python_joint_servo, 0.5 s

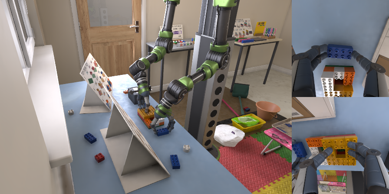R joints -34 9 77 42 -63 112, 436 117 65, 0 11 -99, 0 -99 -11, 38, tips 0 -28 146, 12 26 147, -12 27 146. L joints 16 -14 96 17 -45 153, 415 296 26, 0 1 -100, 100 -5 0, 58, tips 0 36 145, 12 -39 146, -12 -39 147. Torso joints 705. Base. Camera 842 1001 660, -38 -80 -47, -91 42 1
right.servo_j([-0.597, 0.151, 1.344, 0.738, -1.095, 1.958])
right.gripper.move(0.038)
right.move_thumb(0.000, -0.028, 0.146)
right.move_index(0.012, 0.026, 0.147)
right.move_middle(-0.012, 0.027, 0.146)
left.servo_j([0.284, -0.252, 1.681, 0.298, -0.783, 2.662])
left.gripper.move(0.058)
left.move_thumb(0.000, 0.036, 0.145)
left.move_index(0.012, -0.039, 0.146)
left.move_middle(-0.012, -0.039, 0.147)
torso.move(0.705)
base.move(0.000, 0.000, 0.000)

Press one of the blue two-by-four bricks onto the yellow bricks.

right.servo_j([-0.588, 0.090, 1.607, 0.688, -1.261, 2.043])
right.gripper.move(0.080)
right.move_thumb(0.000, -0.048, 0.146)
right.move_index(0.012, 0.050, 0.147)
right.move_middle(-0.012, 0.051, 0.148)
left.servo_j([0.259, -0.310, 1.885, 0.366, -0.969, 2.541])
left.gripper.move(0.043)
left.move_thumb(0.000, 0.013, 0.139)
left.move_index(0.012, -0.019, 0.143)
left.move_middle(-0.012, -0.020, 0.144)
